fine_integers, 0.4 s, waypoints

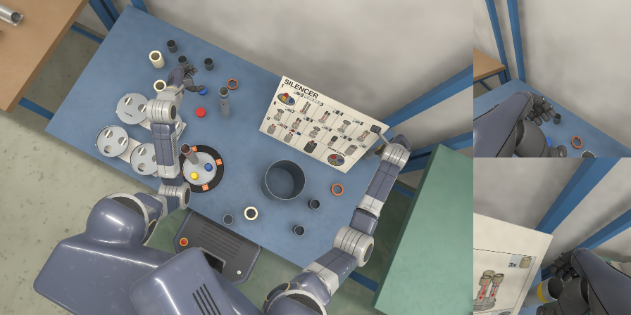R 702 -393 176, 1 2 -100, 87 -49 0, 56, tips 15 11 124, 21 82 125, 4 83 125, -12 83 122, -27 85 109. L 550 321 336, 53 -37 -77, -57 -82 0, 49, tips 15 -15 124, 21 -79 125, 4 -79 125, -13 -79 121, -28 -81 109. Base. Camera 221 5 1260, 16 8 -98, 47 -88 1
70197,-39267,17561,-27061,-15771,-275,5640,1458,1095,12423,2069,8209,12492,411,8260,12510,-1235,8288,12159,-2725,8526,10879,54992,32141,33599,26474,-8312,9621,4875,1461,-1515,12429,2118,-7881,12526,436,-7899,12539,-1290,-7883,12133,-2795,-8089,10903,0,0,0

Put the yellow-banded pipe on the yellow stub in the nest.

70228,-39390,17562,-27063,-15771,-268,5267,1461,1596,12424,2067,7816,12492,412,7868,12511,-1234,7896,12160,-2721,8029,10877,54989,32134,33598,26467,-8307,9624,4874,1454,-1526,12430,2114,-7876,12529,439,-7903,12535,-1294,-7888,12130,-2789,-8107,10900,-1,-2,-1
